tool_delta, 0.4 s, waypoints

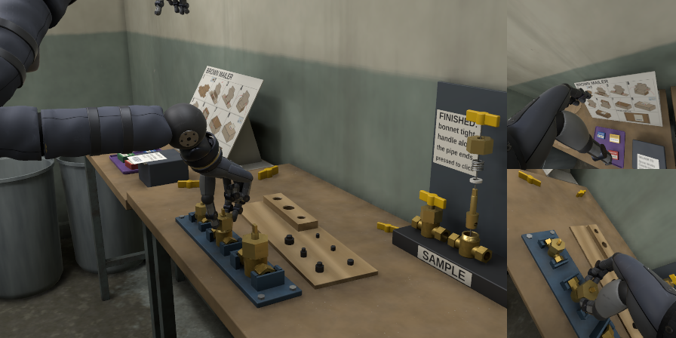R -66 383 930, 1 100 0, 58 0 82, 28, tips 15 24 124, 23 67 125, 7 68 125, -10 42 56, -22 42 51. L -216 21 1492, 0 100 0, -48 0 -88, 96, tips 15 12 123, 21 -106 124, 4 -106 125, -13 -107 122, -28 -104 102. Base. Camera 448, -1 30 95, 100 3 0

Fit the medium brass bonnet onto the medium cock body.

R499499503501501530485t502522494i498487496m499490496r500500500l500500500 L501500500 B500500500
